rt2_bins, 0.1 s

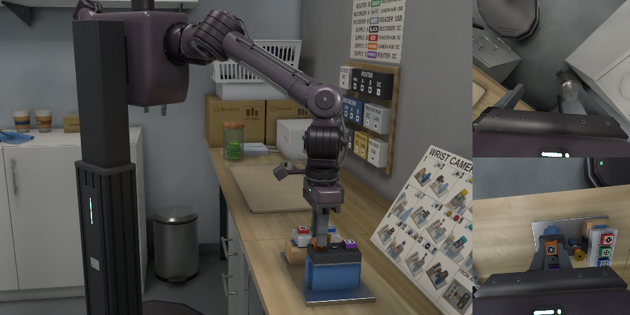R -65 -732 877, 0 0 -100, 64 77 0, 23. L 410 421 975, 0 0 -100, 0 100 0, 110. Base. Camera -879 -1234 1284, 72 65 -24, 67 -74 0

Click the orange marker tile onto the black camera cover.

0 128 128 127 130 128 128 255 128 128 128 128 128 128 0 128 128 128
